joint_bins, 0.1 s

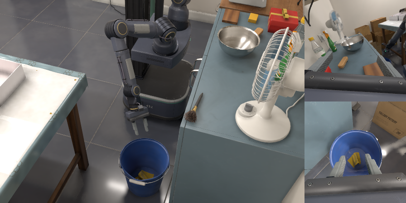R joints -49 -53 -132 100 -4 0 112, 92 -683 448, 39 -41 -83, -69 -73 4, 48. L joints -10 18 -9 89 69 86 51, 447 37 976, -7 -100 -7, -91 9 -39, 110. Torso joints 219. Camera 421 -1685 1754, -19 67 -72, 95 30 3

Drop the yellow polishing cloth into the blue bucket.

done
